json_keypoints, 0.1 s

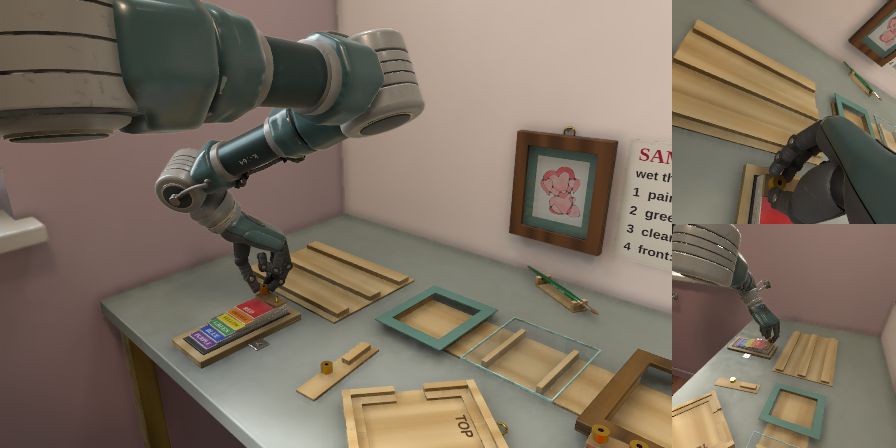R 486 -294 56, 1 2 -100, 22 -97 -2, 9, tips 14 34 124, 24 57 125, 7 59 126, -10 42 60, -22 40 54. Base. Camera -308 -279 449, 92 -17 -35, -19 -98 -4
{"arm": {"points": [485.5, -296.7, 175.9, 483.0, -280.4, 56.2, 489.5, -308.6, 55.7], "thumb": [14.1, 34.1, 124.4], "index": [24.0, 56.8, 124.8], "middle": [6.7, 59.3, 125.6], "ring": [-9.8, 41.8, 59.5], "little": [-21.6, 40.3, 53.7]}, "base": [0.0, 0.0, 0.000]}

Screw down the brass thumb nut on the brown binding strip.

{"arm": {"points": [486.5, -296.4, 174.2, 488.6, -285.0, 54.3, 483.4, -304.3, 54.1], "thumb": [15.6, 39.8, 123.1], "index": [23.6, 55.6, 124.5], "middle": [6.5, 55.8, 124.4], "ring": [-9.9, 41.9, 59.4], "little": [-21.4, 40.2, 53.3]}}
